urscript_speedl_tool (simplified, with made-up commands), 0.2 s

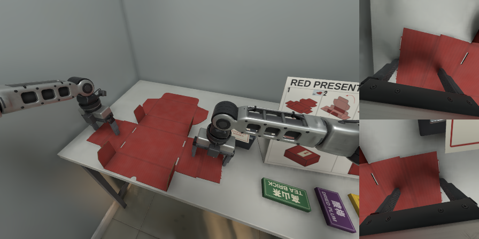R 107 450 274, -5 100 2, 95 5 -31, 102. L -319 450 411, 6 100 -2, 95 -6 -30, 102. Base. Head 3 43. Camera 466, 0 69 73, 100 0 0

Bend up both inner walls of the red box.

right: speedl(in_tool([-0.002, -0.008, -0.042, 0.00, 0.00, 0.00]), a=5)
right: rq_move(23)
left: speedl(in_tool([-0.002, 0.007, -0.048, 0.00, 0.00, 0.00]), a=5)
left: rq_move(23)
set_base([0.000, 0.000, 0.00])
set_head([0.00, 0.00])
